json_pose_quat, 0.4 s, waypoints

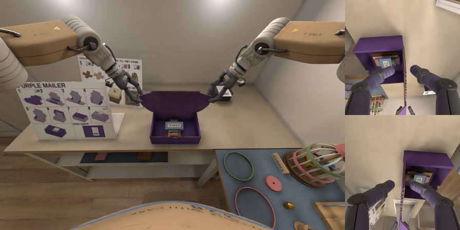R 540 -183 995, 5 45 -89, -100 -1 -6, 26, tips 0 -22 146, 0 21 147. L 536 156 996, 4 -45 -89, 100 1 5, 26, tips 0 21 146, 0 -21 146. Base. Head 0 49. Camera 102 0 1365, 66 0 -76, 0 -100 0
{"right": {"position": [0.540, -0.183, 0.995], "rotation": [0.184, -0.694, 0.681, 0.147], "gripper": 0.026, "thumb": [0.000, -0.022, 0.146], "index": [0.000, 0.021, 0.147]}, "left": {"position": [0.536, 0.156, 0.996], "rotation": [0.182, 0.689, 0.686, -0.149], "gripper": 0.026, "thumb": [0.000, 0.021, 0.146], "index": [0.000, -0.021, 0.146]}, "base": [0.000, 0.000, 0.000], "head": [0.000, 0.851]}

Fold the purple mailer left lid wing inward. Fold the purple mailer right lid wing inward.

{"right": {"position": [0.540, -0.185, 0.995], "gripper": 0.020, "thumb": [0.000, -0.017, 0.146], "index": [0.000, 0.016, 0.147]}, "left": {"position": [0.537, 0.156, 0.996], "gripper": 0.019, "thumb": [0.000, 0.016, 0.146], "index": [0.000, -0.016, 0.146]}}
